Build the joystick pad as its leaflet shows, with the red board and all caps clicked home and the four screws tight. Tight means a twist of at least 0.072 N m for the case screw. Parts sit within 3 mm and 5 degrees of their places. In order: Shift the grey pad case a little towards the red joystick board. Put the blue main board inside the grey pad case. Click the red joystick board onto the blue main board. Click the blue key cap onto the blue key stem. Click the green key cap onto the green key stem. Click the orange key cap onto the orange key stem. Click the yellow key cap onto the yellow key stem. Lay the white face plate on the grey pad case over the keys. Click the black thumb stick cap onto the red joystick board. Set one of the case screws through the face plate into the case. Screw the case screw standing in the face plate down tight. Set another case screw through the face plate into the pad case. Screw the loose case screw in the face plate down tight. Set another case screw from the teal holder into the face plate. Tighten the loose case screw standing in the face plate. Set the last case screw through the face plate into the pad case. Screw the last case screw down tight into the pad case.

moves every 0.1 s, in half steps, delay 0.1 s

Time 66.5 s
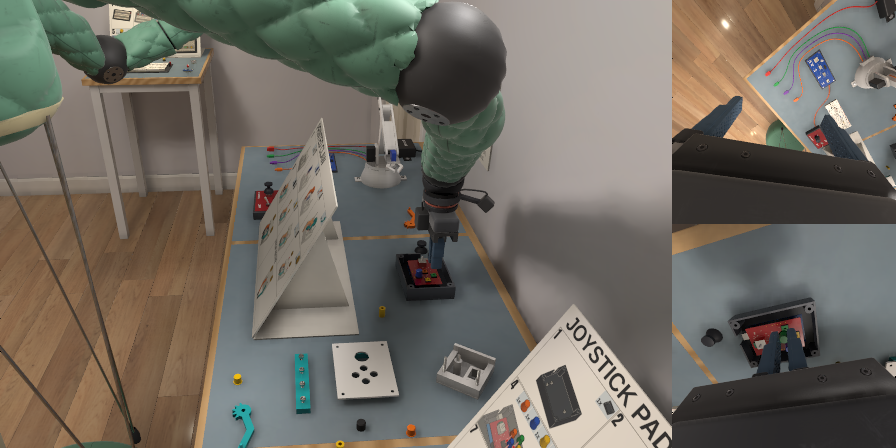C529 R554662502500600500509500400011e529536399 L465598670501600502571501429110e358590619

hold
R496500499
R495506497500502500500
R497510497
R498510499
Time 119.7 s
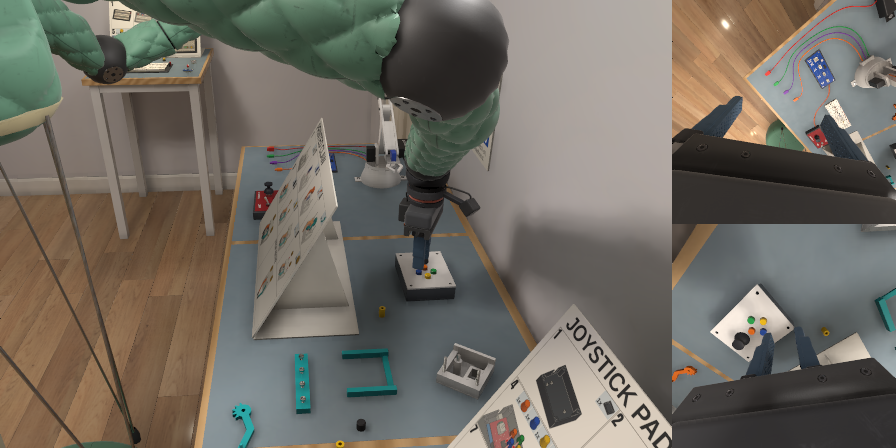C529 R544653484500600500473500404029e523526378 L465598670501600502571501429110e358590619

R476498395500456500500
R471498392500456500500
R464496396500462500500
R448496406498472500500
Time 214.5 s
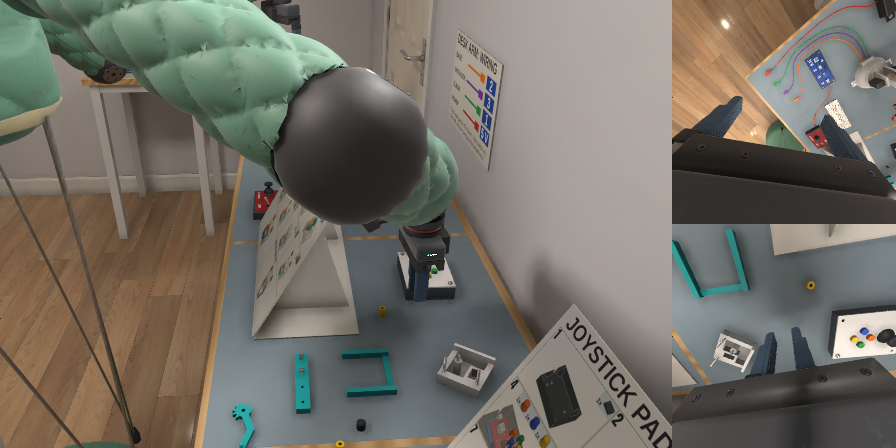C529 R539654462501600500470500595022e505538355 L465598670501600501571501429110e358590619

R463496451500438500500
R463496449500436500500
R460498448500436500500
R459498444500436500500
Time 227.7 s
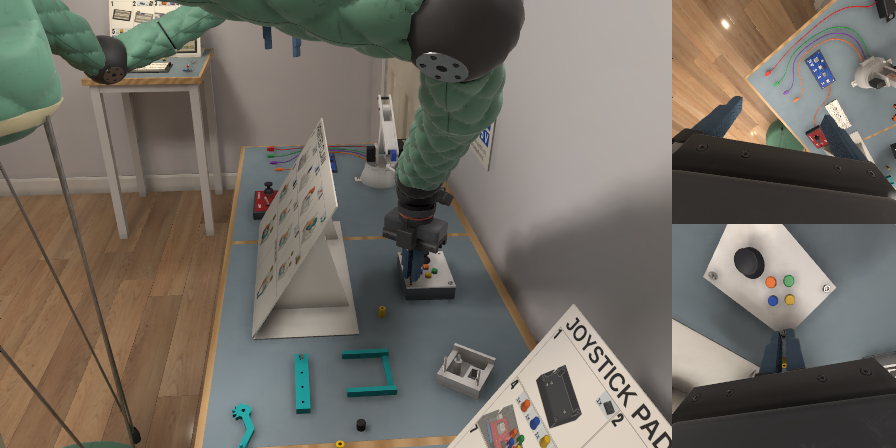C529 R541663491500600500584500446007e531524396 L465598670501600502571501429110e358590619

R498502499
R498502500
R498502500
R498502500
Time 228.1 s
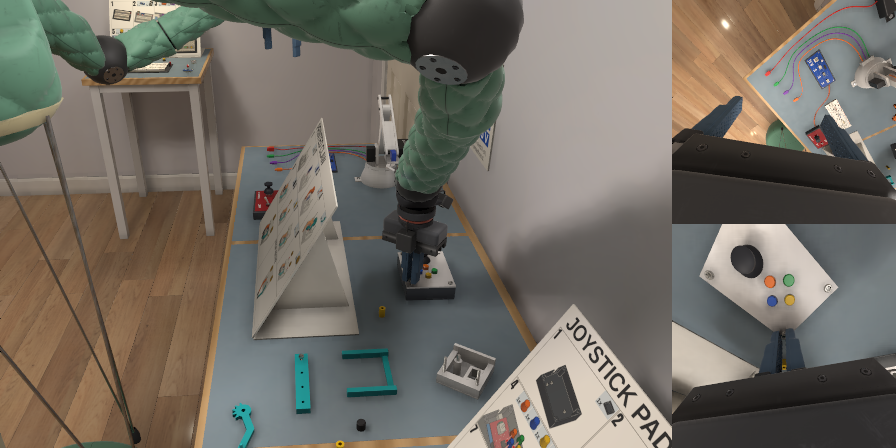C529 R541665491500600500584500446007e531525397 L465598670501600502571501429110e358590619

R498502499
R496502499
R496502501
hold
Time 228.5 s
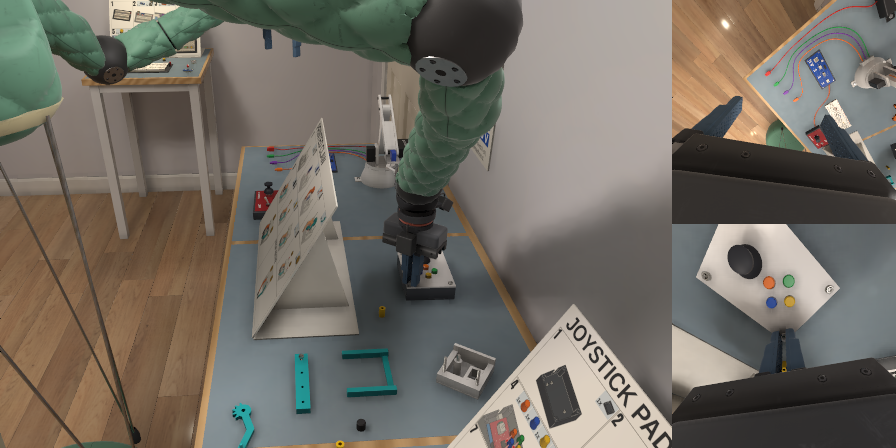C529 R541666491500600500584500446007e531525397 L465598670501600502571501429110e358590619

hold
hold
R496500501500512500500
R496500501500528500500e504506517
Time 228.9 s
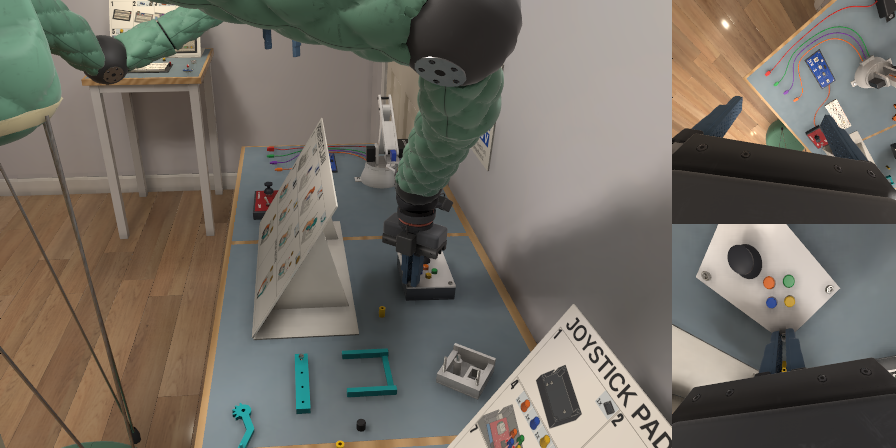C529 R541666491500600500584500445007e531525397 L465598670501600502571501429110e358590619

R498500500500560500500
R498500500500590500500
R498500500500604500500e500516508
R496500499500606500500
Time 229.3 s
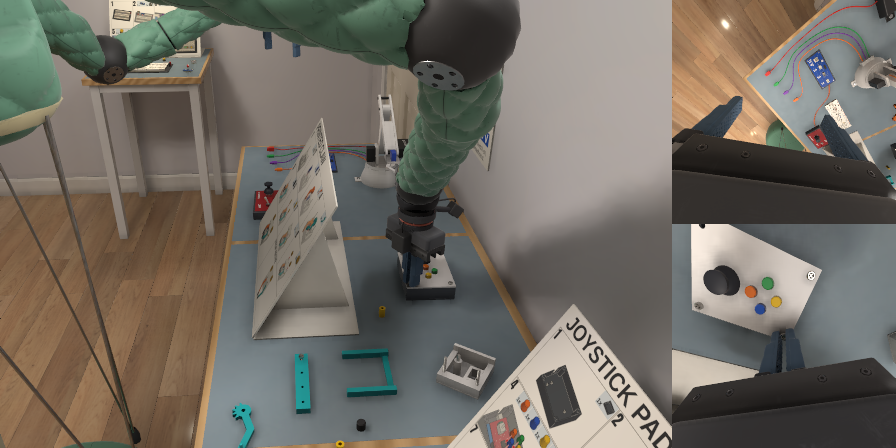C529 R541666491500600500545500411007e530526396 L465598670501600502571501429110e358590619

R496500501500608498500
R496500499500606498500
R498500499502610500500e499514506
R498500499502608500500
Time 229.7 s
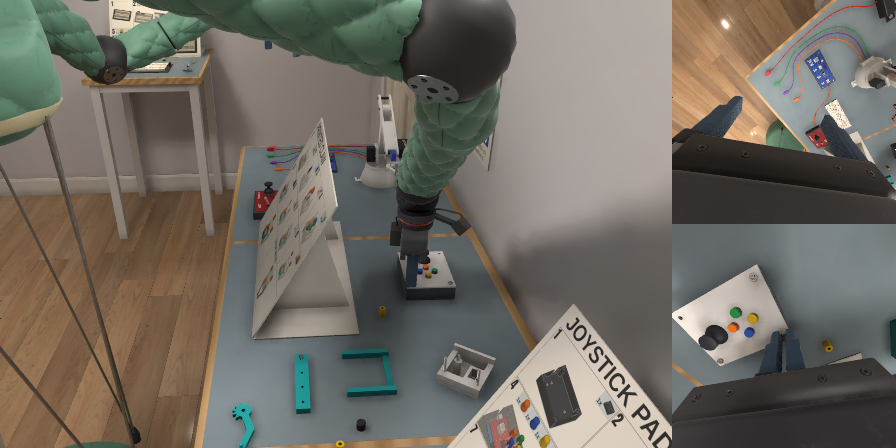C529 R541666491500600500466500406007e529529394 L465598670501600502571501429110e358590619

R498500499500608500500
R496500499500606500500
R496500499500606498500e498518509
R496500499500604500500
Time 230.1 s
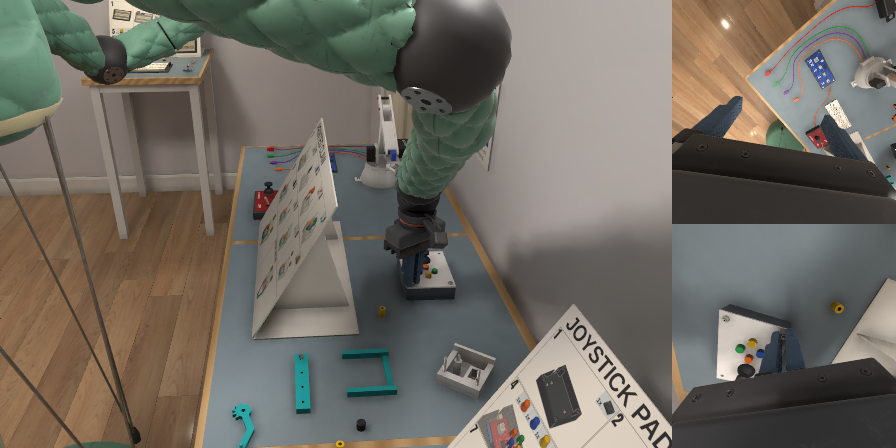C529 R541666491500600500408500460007e528531392 L465598670501600502571501429110e358590619

R496500499500608500500
R496500499500606500500e500516510
R496500499500606500500
R496500499498606500500
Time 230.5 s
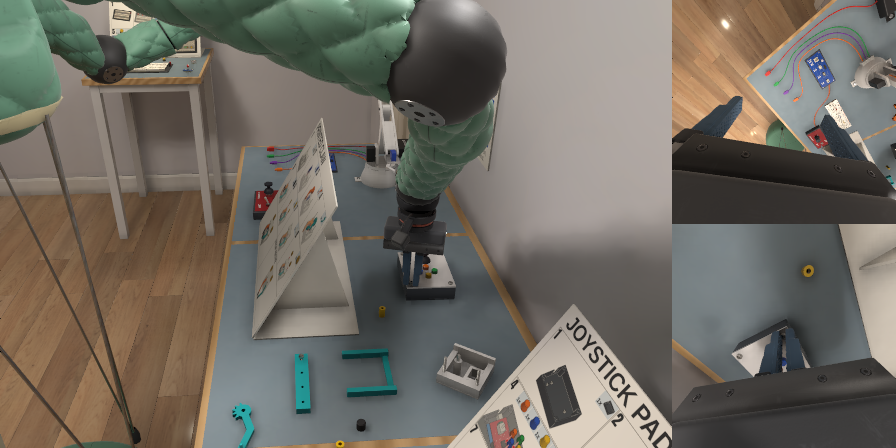C529 R541666491500600500408500540007e527533390 L465598670501600502571501429110e358590619

R496500499500606500500
R496500499500608500500e500514510
R496500499500606500500
R496500499500606500500
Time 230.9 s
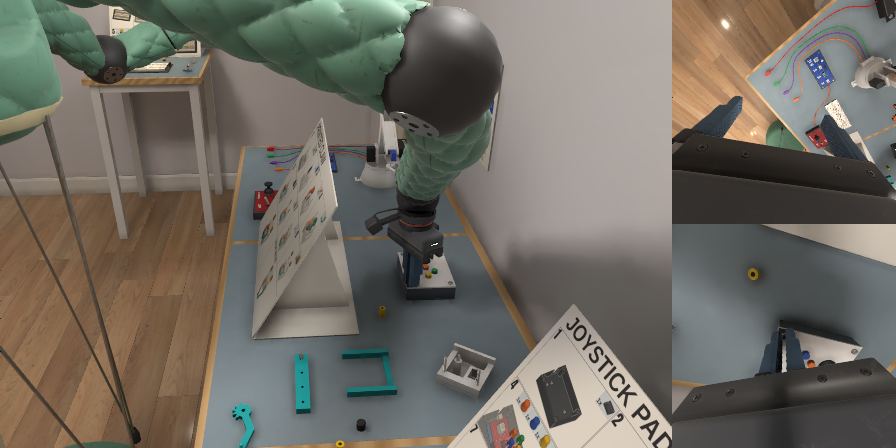C529 R541666491500600500466500594007e526535389 L465598670501600502571501429110e358590619

R496500499500608500500
R496500499500606500500e499520511
R496500499500606500500
R496500499500606500500
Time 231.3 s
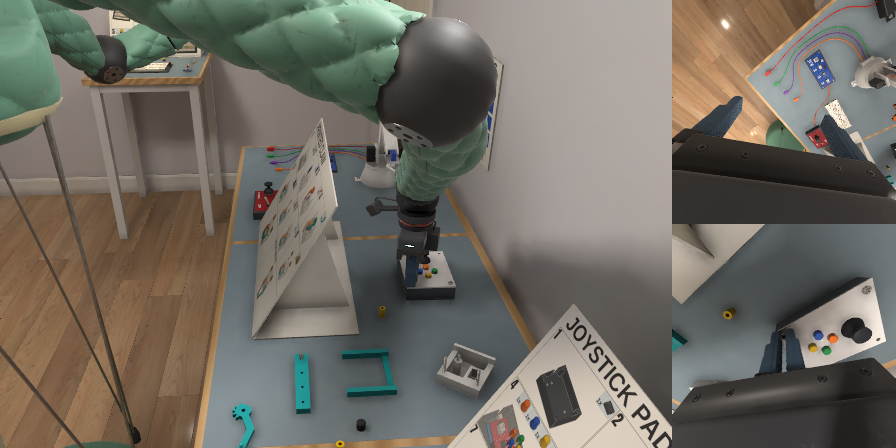C529 R541666491500600500545500589007e524538387 L465598670501600502571501429110e358590619

R496500499500606500500e501514512
R496500501500598500500
R496500501500564500500
hold
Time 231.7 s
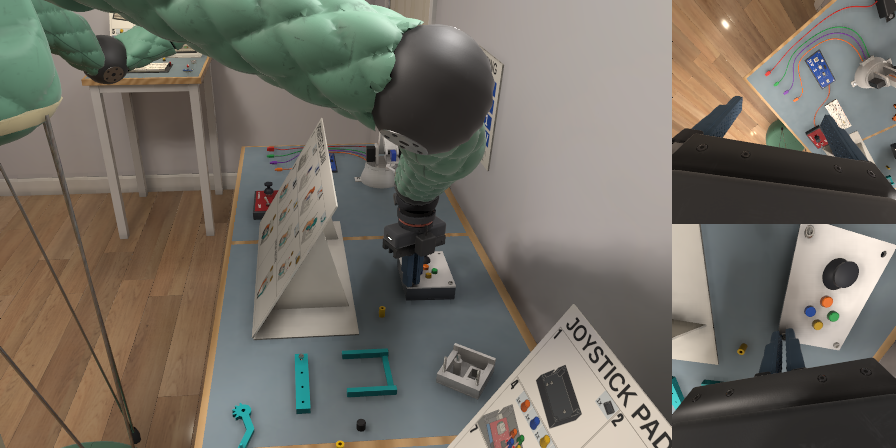C529 R541666491500600500594500535007e524539387 L465598670501600502571501429110e358590619

hold
R496500499500500500500
R498496500
hold
hold
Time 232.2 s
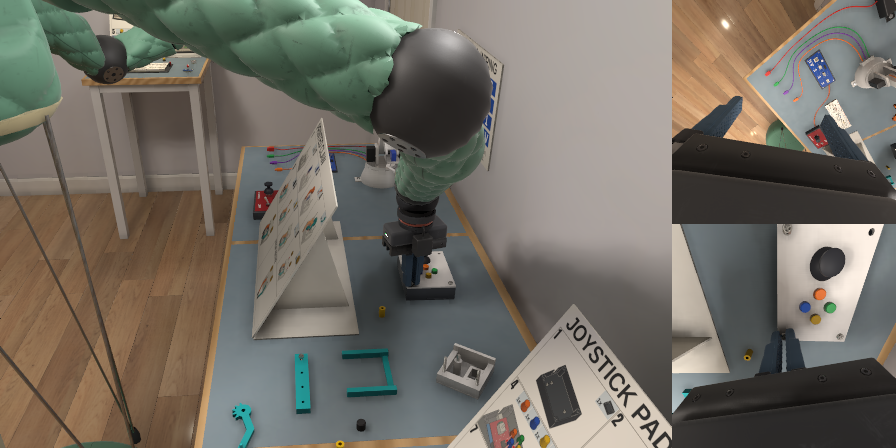C529 R541666491500600500595500531007e524539387 L465598670501600501571501429110e358590619

hold
R496496499500500500510
R496496499500500500508
hold
hold
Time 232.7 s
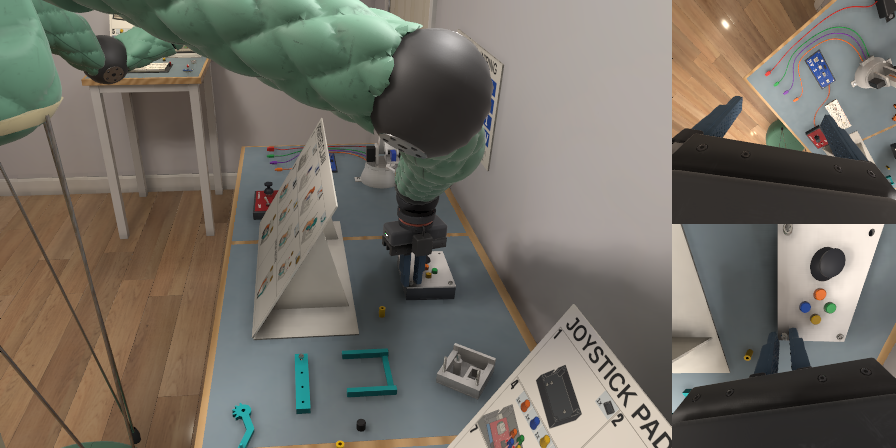C529 R541666491500600500595500531015e524539387 L465598670501600502571501429110e358590619

hold
R498498500500490500500
R496500499500478500500
R496500499500448500500
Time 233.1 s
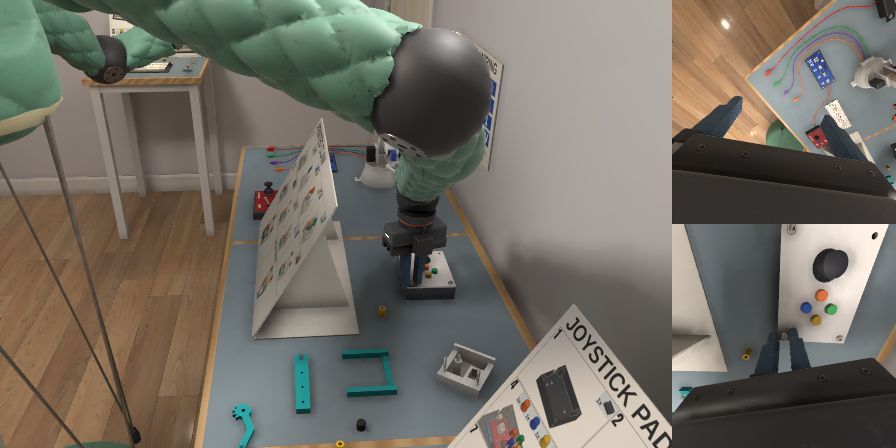C529 R541666491500600500592500538015e524539387 L465598670501600502571501429110e358590619

R496498499500414500500
R498496500500398500500e510496522
R498496500500392500500
R498494500500390500500
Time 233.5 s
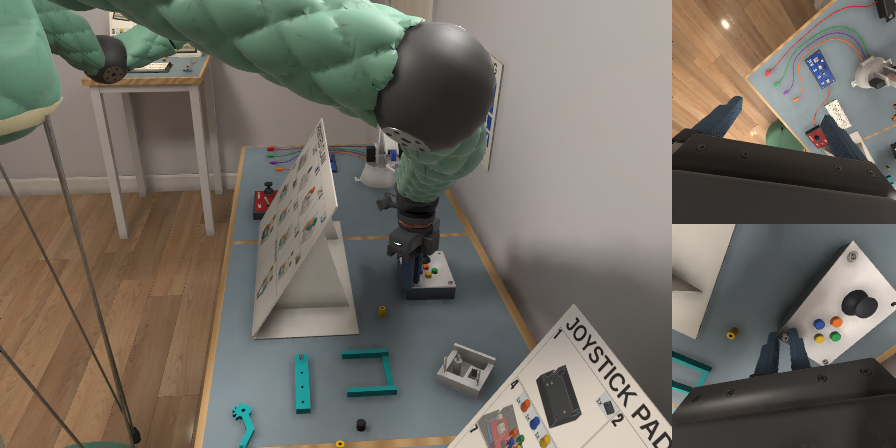C529 R541666491500600500543500590015e525537388 L465598670501600502571501429110e358590619

R498496499500392500500e509498520
R498496500500392500500
R498496500500394500500
R498496499502390500500e509494520
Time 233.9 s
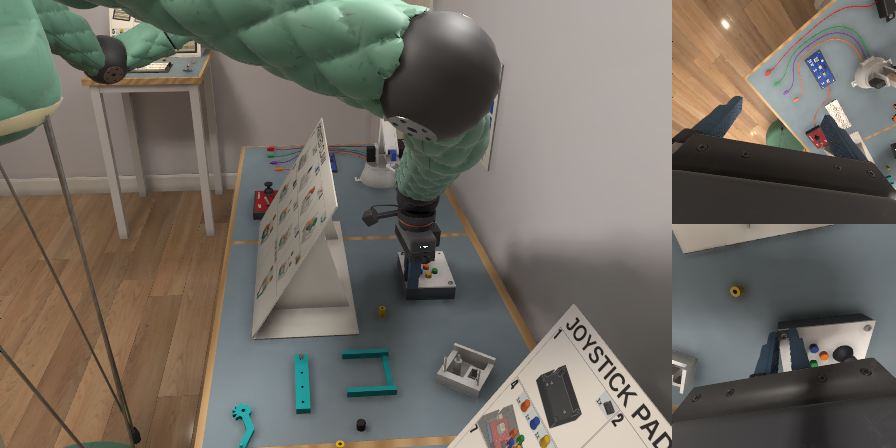C529 R541666491500600500463500593015e526536389 L465598670501600502571501429110e358590619

R496496499502392500500
R498494500500392500500
R498496499500394500500
R498496500500392500500e510494524
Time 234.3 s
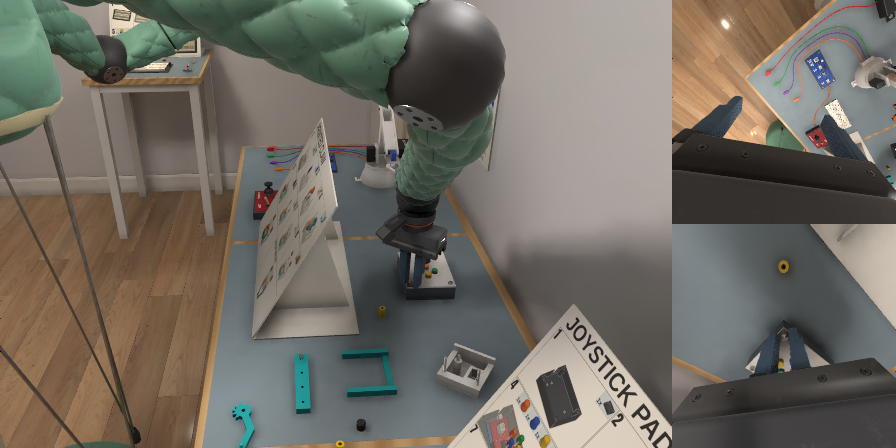C529 R541666491500600500407500536015e527533390 L465598670501600502571501429110e358590619

R496498499500392500500
R496496501500392500500
R496496499500394500500e510496522
R498496500500392500500
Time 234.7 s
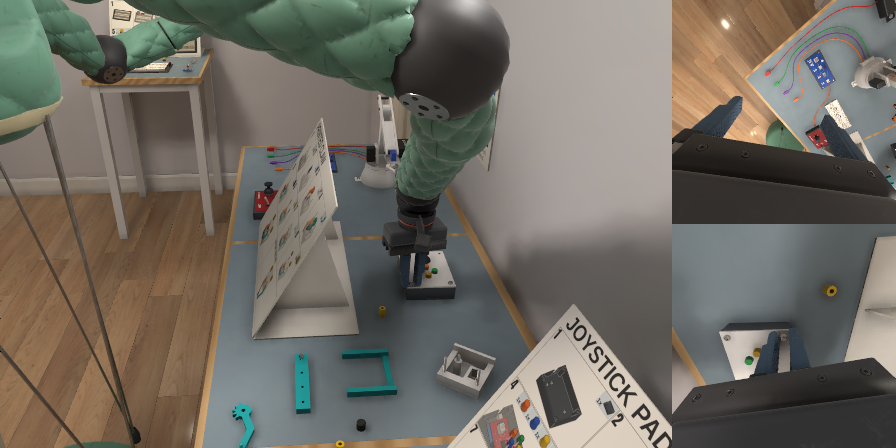C529 R541666490500600500411500455015e528531393 L465598670501600502571501429110e358590619

R498494500500394500500
R498496500500392500500e507496521
R498496499500394500500
R498496499500394500500e511492526
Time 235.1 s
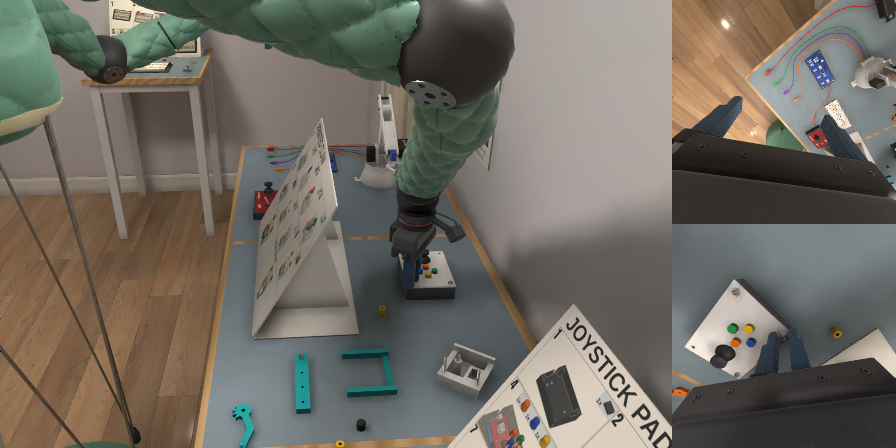C529 R541666491500600500472500404015e529529394 L465598670501600502571501429110e358590619

R498496500500394500500
R498496500500392500500
R498496499500392500500e508496525
R498496499500394500500
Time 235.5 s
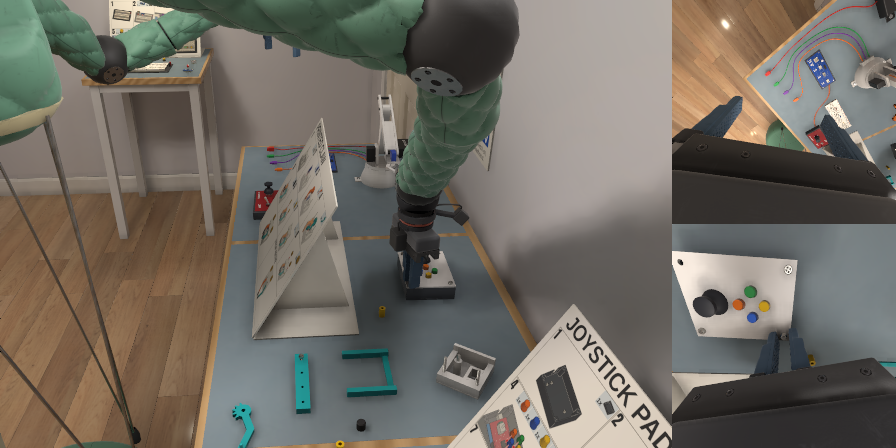C529 R541666491500600500551500414015e530526396 L465598670501600502571501429110e358590619

R496496499500394500500
R496496499500430500500
R498496499500474500500e508498523
hold
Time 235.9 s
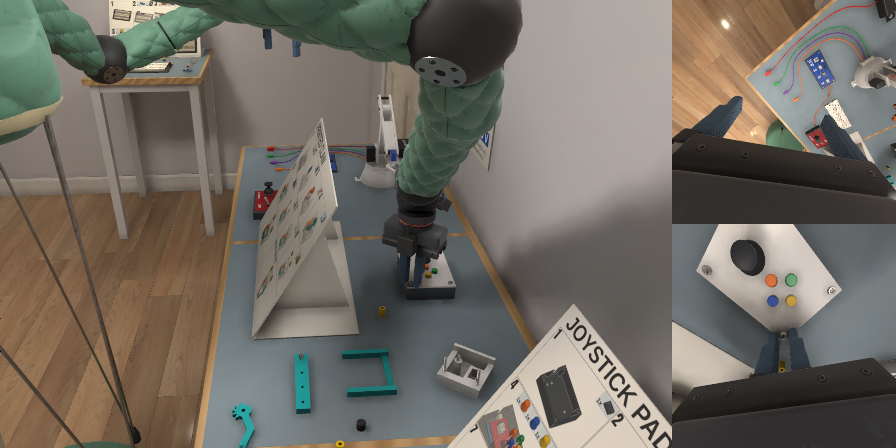C529 R541666490500600500588500452015e531524397 L465598670501600502571501429110e358590619

hold
R496496501500500498485
hold
hold
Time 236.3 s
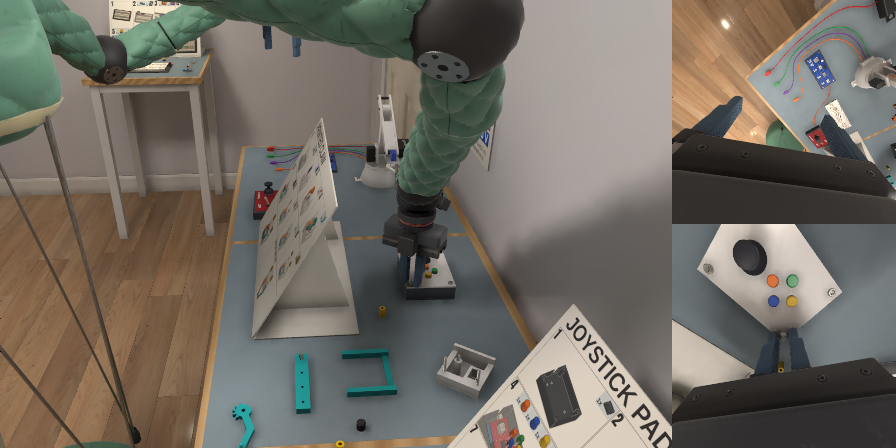C529 R541666491500600500588500452015e531524398 L465598670501600502571501429110e358590619

hold
hold
hold
hold
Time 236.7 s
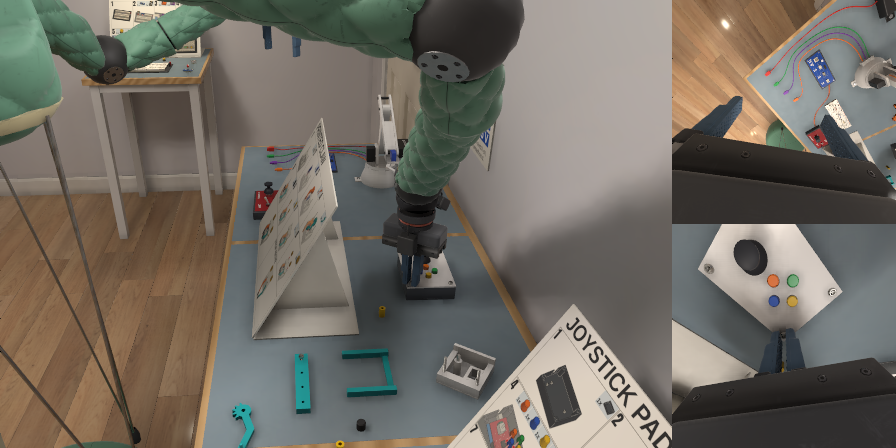C529 R541666491500600500588500452007e531524398 L465598670501600502571501429110e358590619

hold
R498498499500502500500
R498498499500510500500
R498498499500522500500
R498498499500552500500
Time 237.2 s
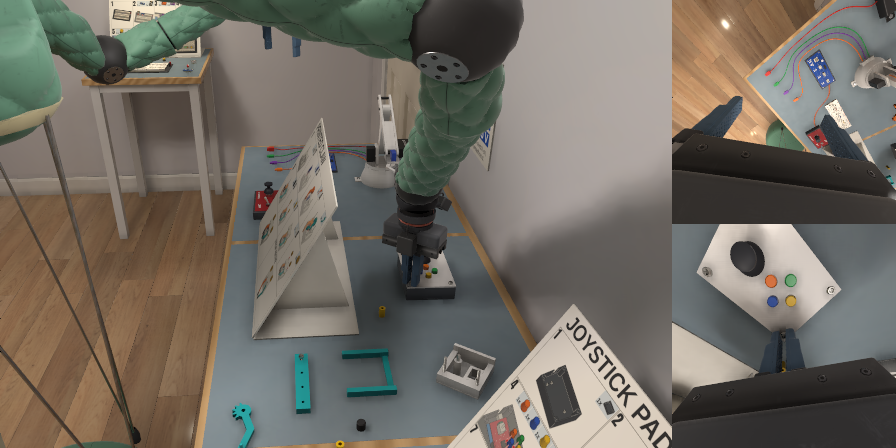C529 R541666491500600500580500440007e531524397 L465598670501600502571501429110e358590619

R498498499500584500500
R498498499500602500500
R498498499500606500500e500516508
R498498499500608500500
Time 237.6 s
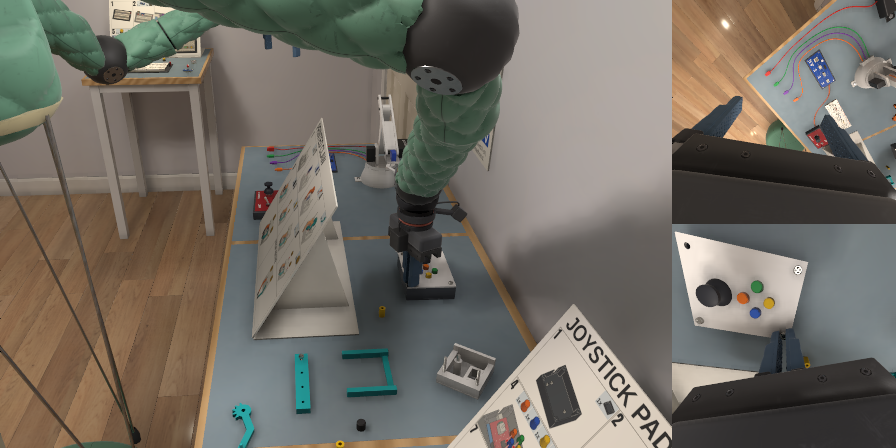C529 R541666491500600500526500403007e530527395 L465598670501600502571501429110e358590619

R498498499500606500500
R498498499500608500500e500514508
R498498499500606500500
R498498499500606500500
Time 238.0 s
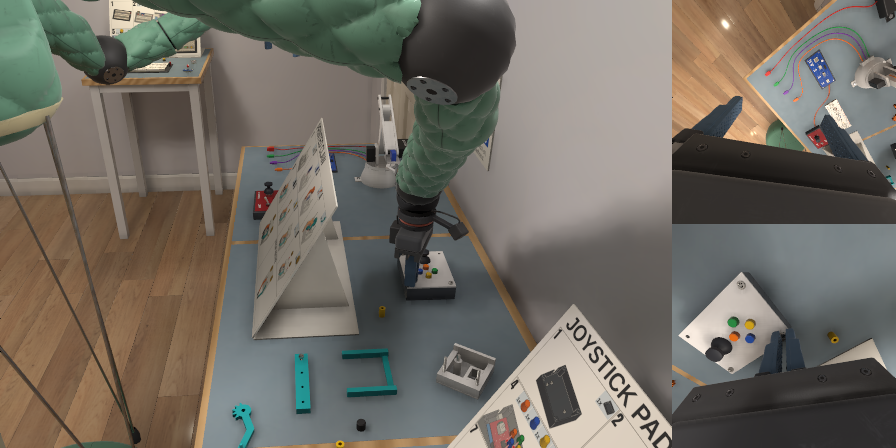C529 R541666491500600500439500421007e529529394 L465598670501600502571501429110e358590619

R498498499500606498500
R498498499500606498500e501514512
R496498499500604500500
R496498499500606500500
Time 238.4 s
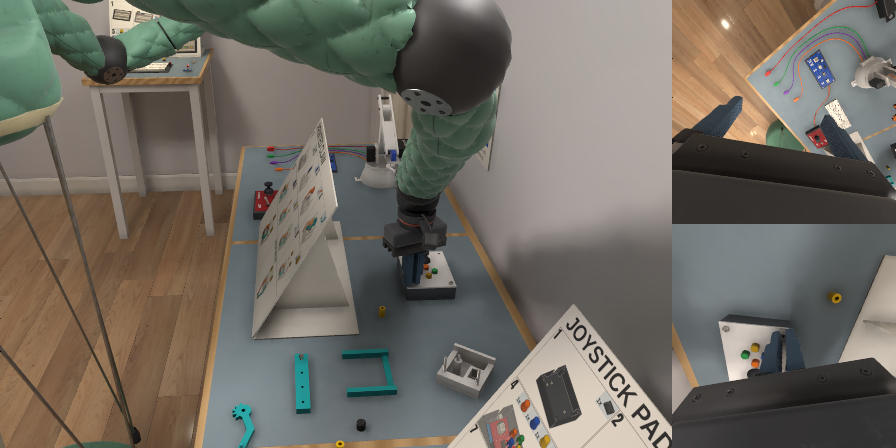C529 R541666491500600500402500481007e528531392 L465598670501600502571501429110e358590619

R496498499500604500500
R496498499500606500500e500514510
R496498499500606500500
R496498499500606500500
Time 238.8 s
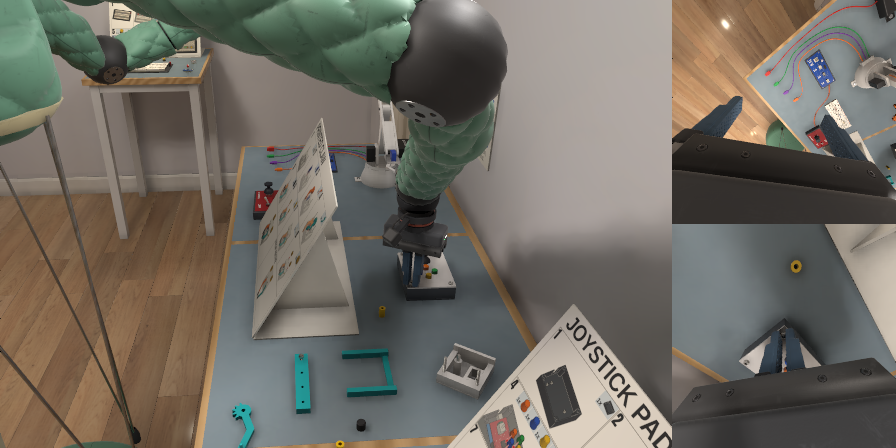C529 R541666491500600500418500557007e527533390 L465598670501600502571501429110e358590619

R496498499500606500500
R496498499500606500500e501514512
R496498499500608500500
R496498501500604500500
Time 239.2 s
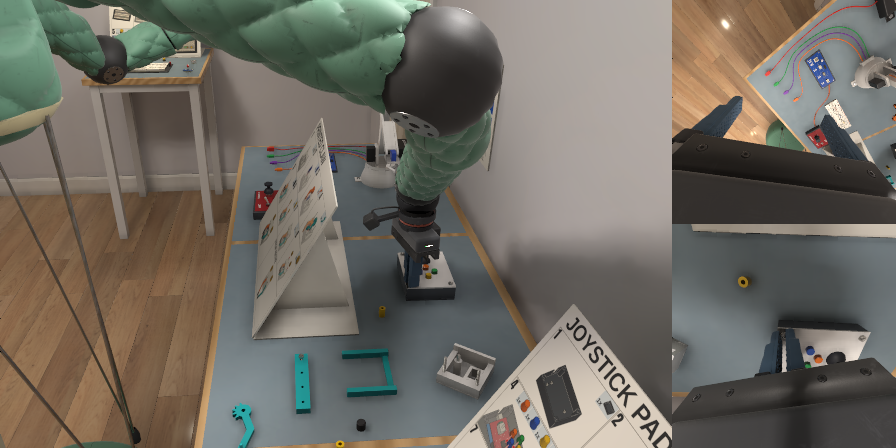C529 R541666490500600500496500600007e526535389 L465598670501600502571501429110e358590619

R496498501500606500500
R496498501500606500500e498518507
R496498501500604500500
R496498501500606500500e500514510
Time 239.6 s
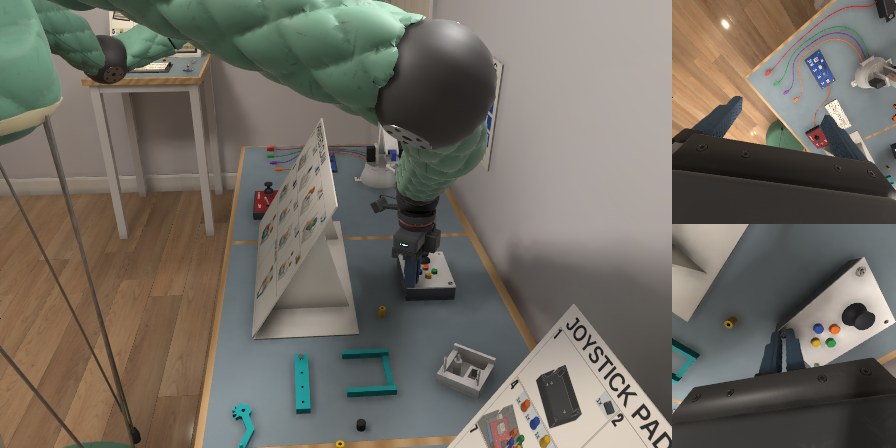C529 R541666490500600499563500578007e524538387 L465598670501600502571501429110e358590619

R496498501502602500500
R496498501502572500500
R496498501500526500500
hold
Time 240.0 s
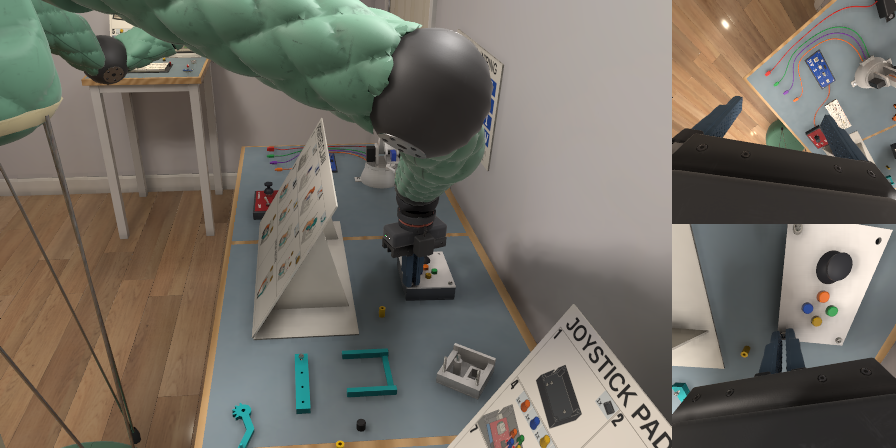C529 R541666490500600500593500537007e524539387 L465598670501600502571501429110e358590619

hold
R498496500500500500500
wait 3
R498496500500500500510
R498496500500500500508
hold
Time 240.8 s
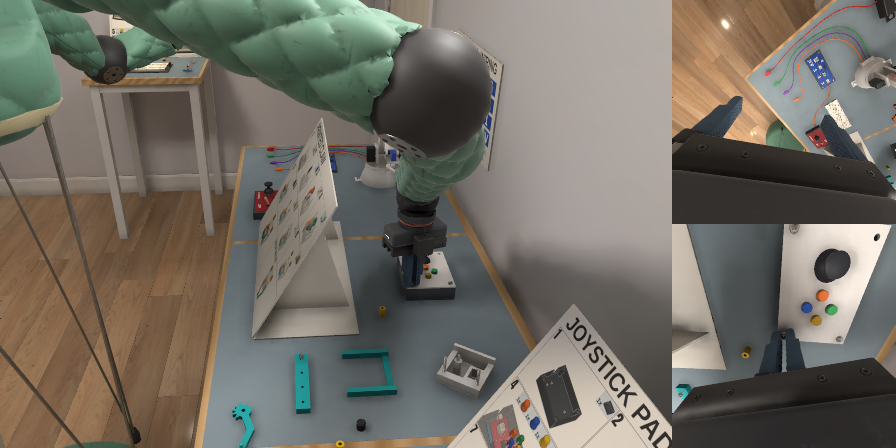C529 R541666490500600499593500536008e524539387 L465598670501600502571501429110e358590619

hold
R496496499500496500500
R496498499500486500500
R496498501502470500500
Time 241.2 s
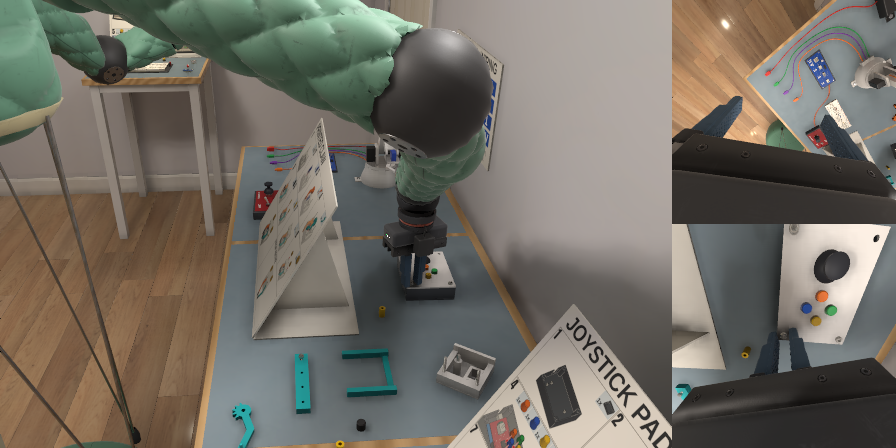C529 R541666490500600499591500541015e524539387 L465598670501600502571501429110e358590619

R496496501502436500500
R498496499500406500500
R498498499500398500500e510498522
R498496500500394500500
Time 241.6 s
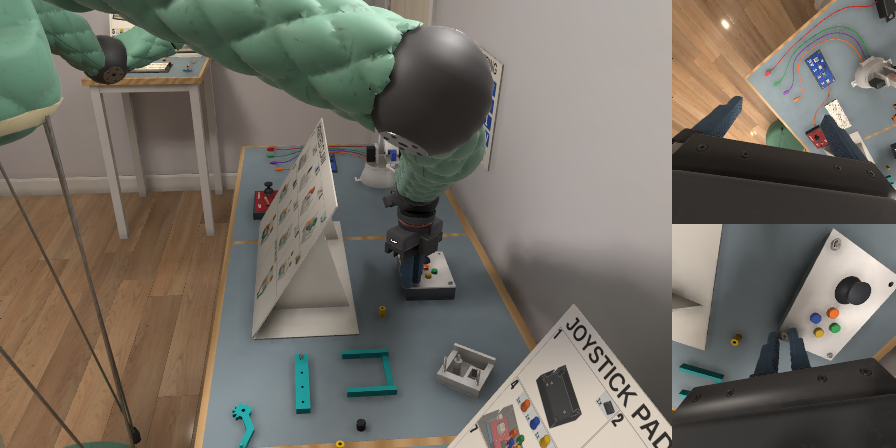C529 R541666490500600500559500581015e524538387 L465598670501600502571501429110e358590619

R498496500500394500500
R498496500500394500500e510496522
R496496499500394498500
R498496500500394498500
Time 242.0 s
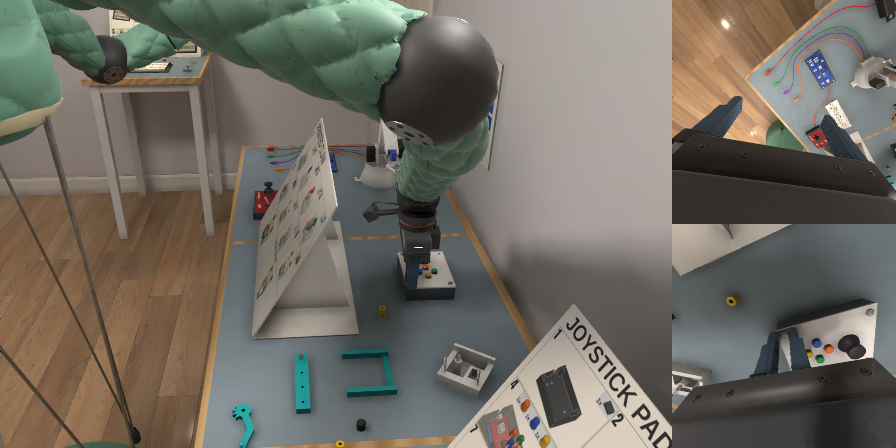C529 R541666490500600500482500598015e526536389 L465598670501600502571501429110e358590619

R498496499500392500500e509498520
R498496499500392500500
R498496500500396500500
R496496501500396500500e510494524
